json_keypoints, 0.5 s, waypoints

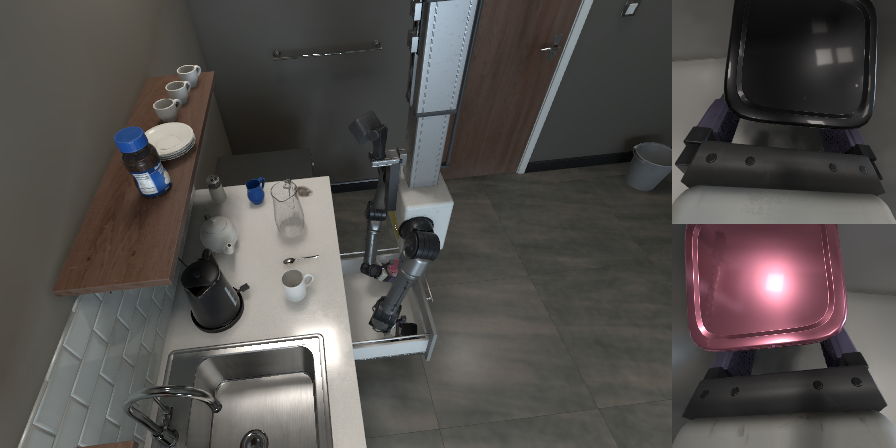R 31 -172 253, -73 -18 -66, -25 97 0, 73. L 41 196 236, -72 21 -67, 28 96 0, 89. Base. Camera 394 1080 2120, -4 -67 -74, -99 11 -5
{"right": {"points": [117.9, -149.7, 332.6, 42.3, -216.7, 252.8, 19.5, -126.5, 253.0]}, "left": {"points": [127.4, 170.9, 316.0, 56.6, 248.0, 235.8, 26.3, 143.2, 236.1]}, "base": [0.0, 0.0, 0.000]}

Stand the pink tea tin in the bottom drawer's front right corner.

{"right": {"points": [119.5, -149.2, 316.6, 42.6, -211.4, 237.0, 22.2, -130.8, 237.2]}, "left": {"points": [161.0, 162.0, 338.8, 90.3, 239.0, 258.5, 59.9, 134.1, 258.9]}, "base": [0.0, 0.1, 0.000]}
